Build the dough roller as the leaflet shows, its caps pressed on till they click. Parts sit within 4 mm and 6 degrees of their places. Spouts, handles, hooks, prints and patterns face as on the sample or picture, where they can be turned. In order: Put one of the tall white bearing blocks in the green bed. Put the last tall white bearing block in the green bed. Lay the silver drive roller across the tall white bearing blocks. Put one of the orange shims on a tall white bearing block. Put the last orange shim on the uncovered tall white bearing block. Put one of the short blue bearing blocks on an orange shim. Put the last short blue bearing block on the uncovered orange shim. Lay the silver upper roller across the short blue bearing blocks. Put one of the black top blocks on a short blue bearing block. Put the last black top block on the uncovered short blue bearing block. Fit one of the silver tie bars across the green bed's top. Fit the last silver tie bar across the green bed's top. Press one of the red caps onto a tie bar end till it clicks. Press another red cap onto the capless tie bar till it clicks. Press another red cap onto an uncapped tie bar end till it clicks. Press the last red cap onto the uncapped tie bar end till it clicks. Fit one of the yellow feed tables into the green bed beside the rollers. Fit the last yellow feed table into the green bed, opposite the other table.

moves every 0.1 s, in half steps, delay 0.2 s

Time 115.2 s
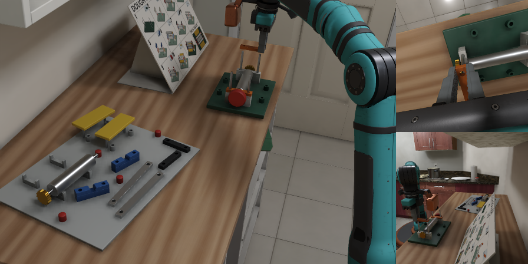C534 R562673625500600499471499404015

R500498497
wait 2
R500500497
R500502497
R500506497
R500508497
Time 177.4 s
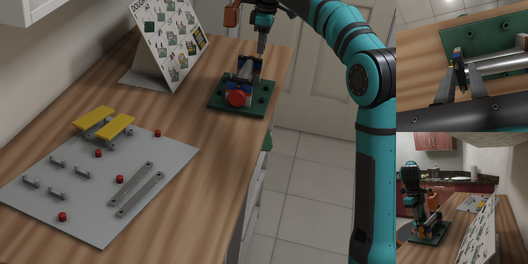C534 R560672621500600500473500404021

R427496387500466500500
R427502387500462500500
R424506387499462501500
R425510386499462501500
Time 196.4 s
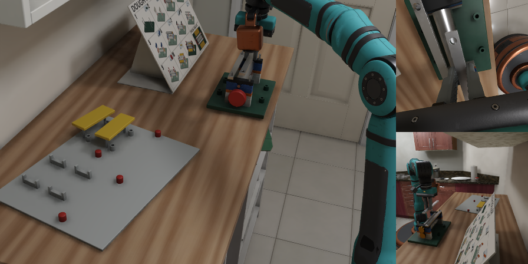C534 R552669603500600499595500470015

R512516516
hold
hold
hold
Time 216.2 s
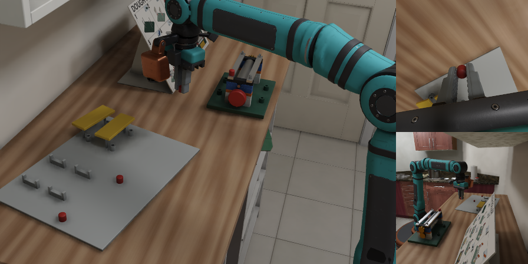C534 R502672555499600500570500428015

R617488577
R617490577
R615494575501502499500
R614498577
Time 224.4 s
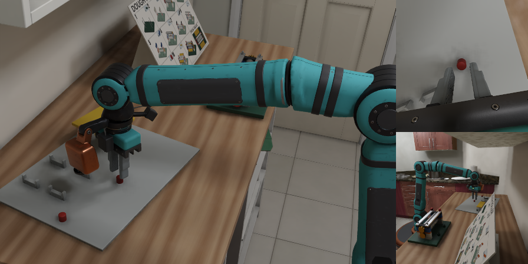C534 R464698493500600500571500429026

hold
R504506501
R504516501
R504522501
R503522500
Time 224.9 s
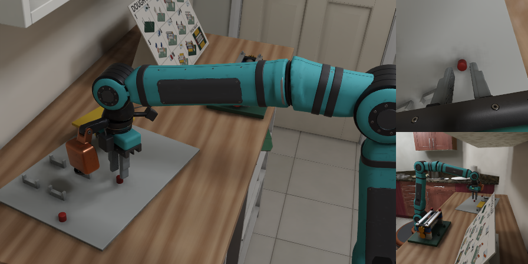C534 R465699493500600500571500429026

R503518500
R500512500
R500508500
R503506500500500500474
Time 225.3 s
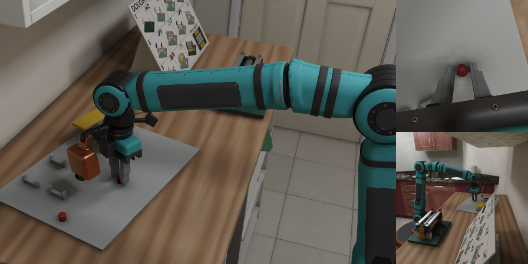C534 R465703493500600500571500429026

R503502500
R503498500
hold
hold
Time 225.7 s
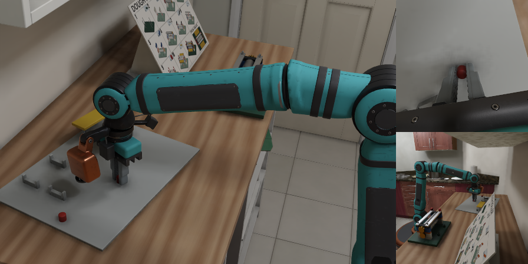C534 R465704493500600500571500429015

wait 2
R504488501
R507476507
R518458525
R532446548
R547440576
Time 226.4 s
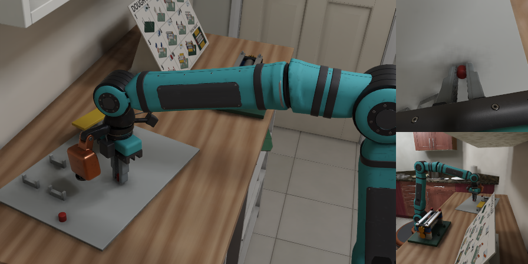C534 R465701494500600500571500429015

R560440595
R566446606
R569450611
R570456613
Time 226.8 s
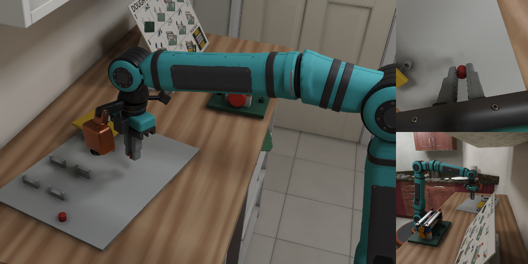C534 R473692507500600500571500429015

R572458614
R572462614501502499500
R570464616
R570468616
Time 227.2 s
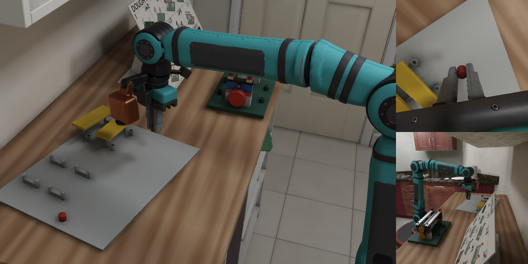C534 R486684529500600500571500429015

R570470616
R573470616
R573470616
R573472616501502501500
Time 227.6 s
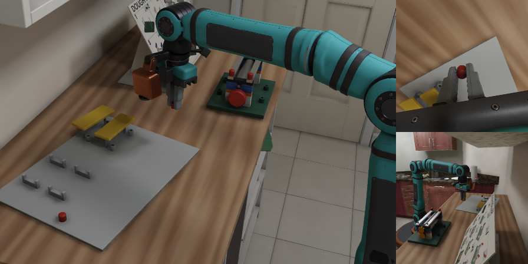C534 R497679546500600499570499429015

R570474616
R570476616501502499500
R570476616
R573478616
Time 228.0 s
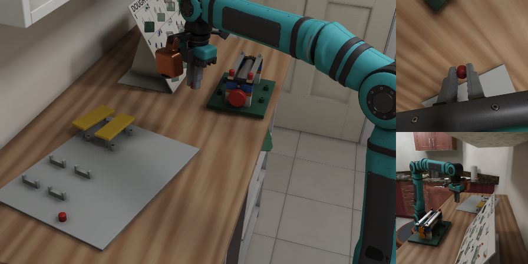C534 R511674569499600499570500428015

R573480616
R573482616
R570482616501502499500
R570484616
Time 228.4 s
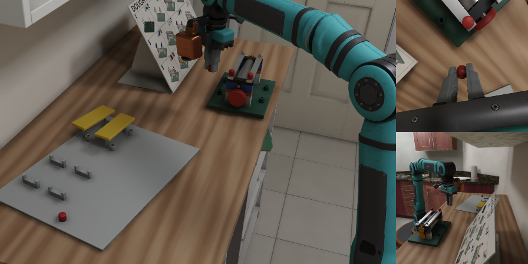C534 R523671589500600499569500428015

R572486614
R573490616
R572496614
R567504607
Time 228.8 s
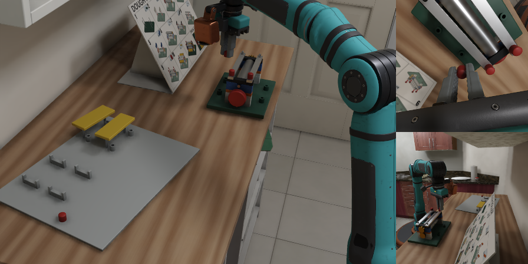C534 R534669607500600499569499428015

R560512595
R544518567
R527520541
R512514516
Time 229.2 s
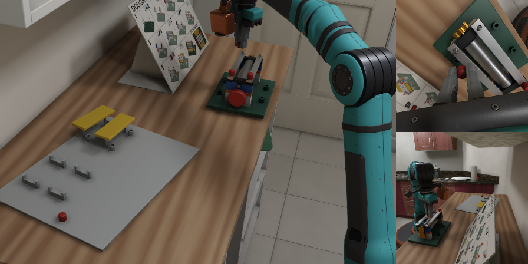C534 R545670625500600499569499428015

hold
R501500499501502501500
hold
hold
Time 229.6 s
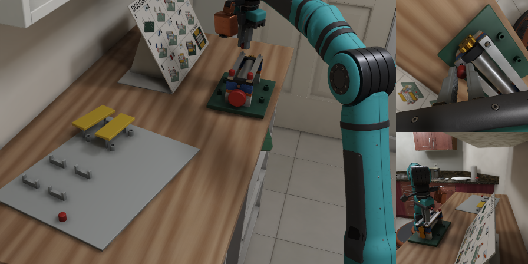C534 R548673629501600500569499427015

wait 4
R500496494
hold
hold
hold
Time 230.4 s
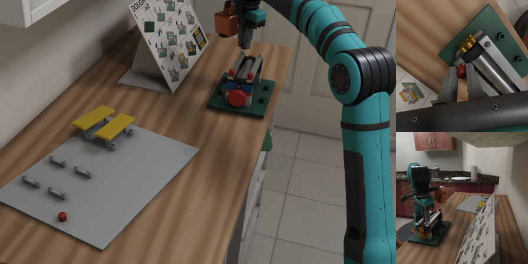C534 R548673629500600500568500427015

R500498497
hold
R500500497
R500504497
R500510497
R500516497
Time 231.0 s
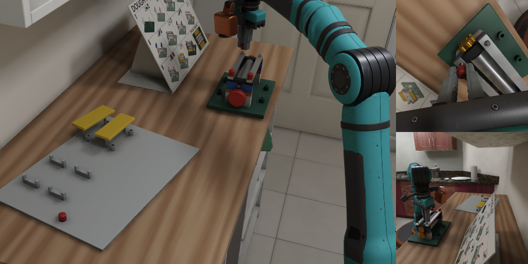C534 R548673629500600500568500427015

R500516497
R500516497
R500516497
R501518496
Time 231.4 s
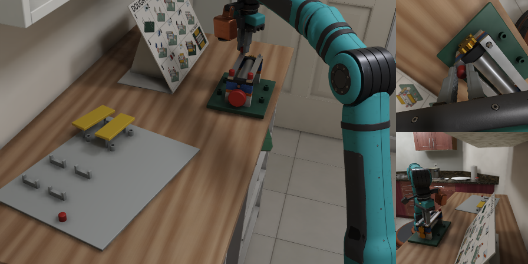C534 R547677629500600500568500427015

R501524496
R501532499
R501538499
hold
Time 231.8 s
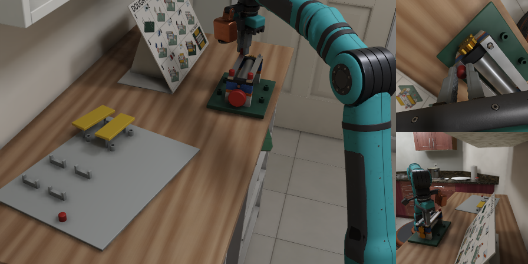C534 R548677629500600501568501427015

hold
hold
R501516496
R501496496
R501492496
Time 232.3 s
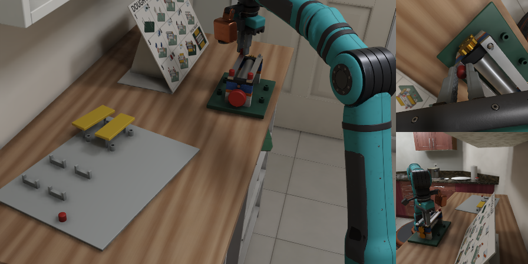C534 R548678629500600502568501427015

hold
hold
hold
R501494496500500500510
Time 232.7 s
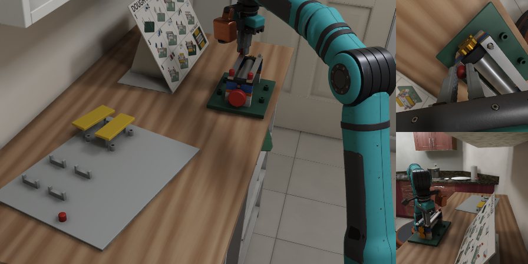C534 R548678629500600500568500427015

R501492496500500500508
R501482496
R500472494
R489454479
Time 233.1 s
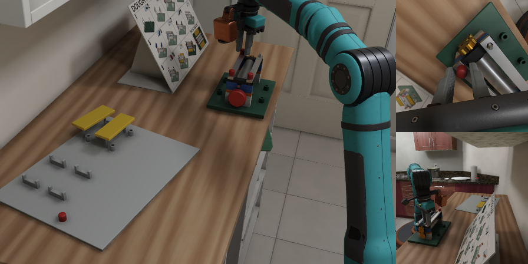C534 R548677629500600500568500427023

R477442460
R456442430
R442452406
R431468389500498500500
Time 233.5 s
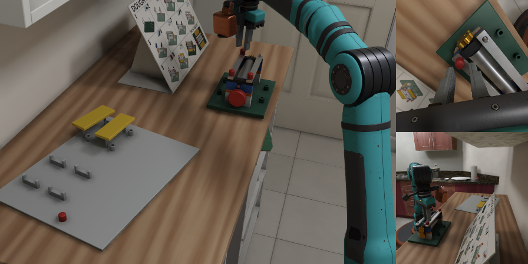C534 R545670625500600500568500427023

R428478383500498500504
R427488382
R427494382
R427498382
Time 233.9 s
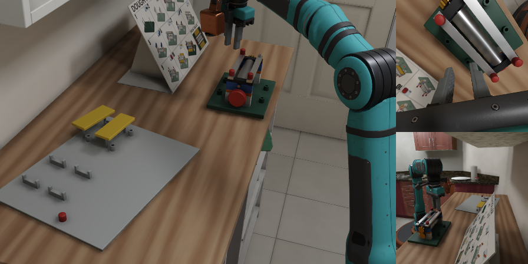C534 R535665609501600501569500427027

R428500383
R428502383
R428506383
R427508382499498501500
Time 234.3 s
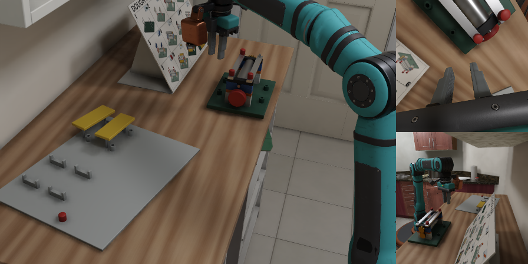C534 R522664589501600501569500428027

R427510382
R427512382
R427512382
R428514383
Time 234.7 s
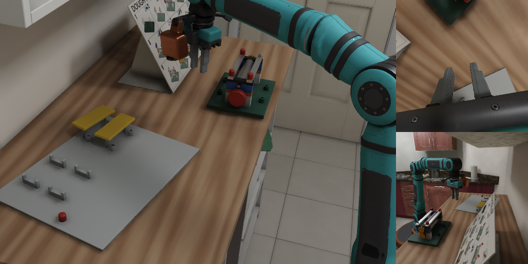C534 R509666570501600501569500428027

R428514383
R428516383
R427518384
R427520384499498501500
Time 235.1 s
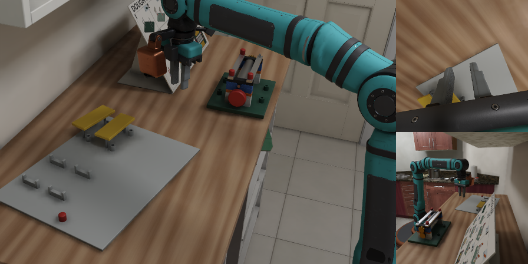C534 R497669550501600501569500428027

R427520384
R428520383
R430522384
R428524386
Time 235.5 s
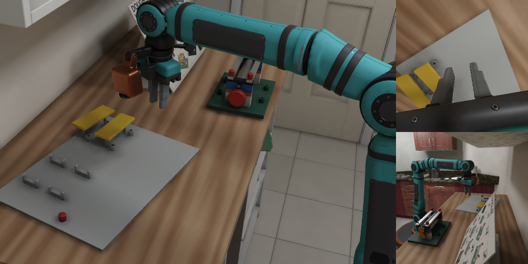C534 R484673530500600501570500429027

R428524386
R427526387
R430526387
R430528387499498501500
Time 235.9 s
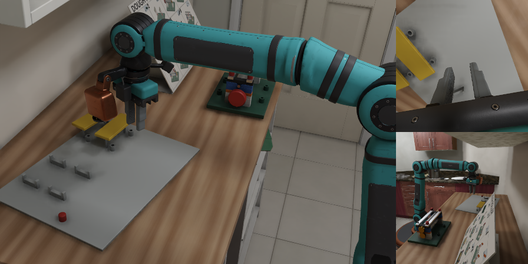C534 R471677510500600501570500429027

R430530387
R430532387
R430534387
R431536389
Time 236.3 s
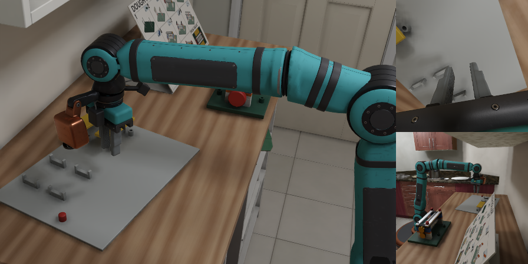C534 R458682491500600501571500429027

R431540391
R437544400
R445546412
R462542438
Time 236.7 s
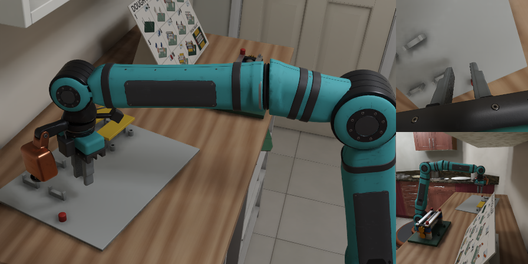C534 R446689471500600501571500429027

R477534463
R492518485
hold
hold
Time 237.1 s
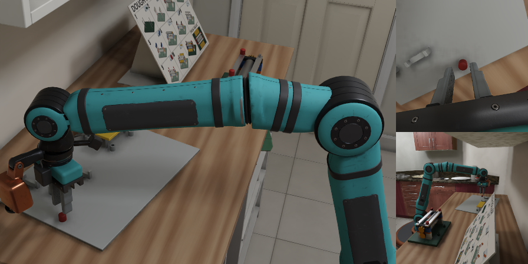C534 R437697459500600500571500429027

hold
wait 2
R504498504
hold
hold
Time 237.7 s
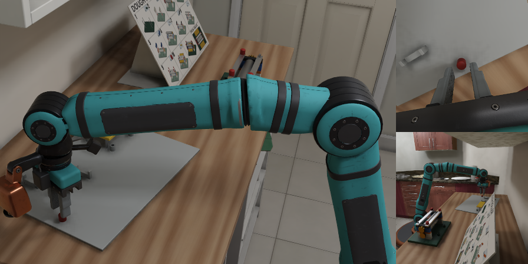C534 R437698458500600500571500429027

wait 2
R503506503
R504516501
R504522501
R503522500
